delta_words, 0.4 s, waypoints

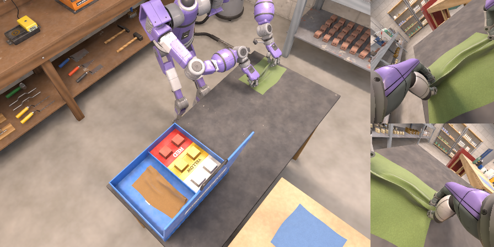R 328 1284 1120, 0 100 0, 71 0 -70, 0, tips 16 40 123, 23 54 125, 7 56 124, -10 43 56. L 471 1285 1278, 0 100 -1, -71 1 71, 1, tips 16 -40 122, 23 -56 124, 6 -56 124, -10 -43 56. Base. Camera 1300, -5 83 55, 100 6 0

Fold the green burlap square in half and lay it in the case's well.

R tipaway 0 close 1t500508498i499497499m500496498r500500500 L up 1 tipaway 0 close 1t500494498i499502499m500502499r500500500 B500500500
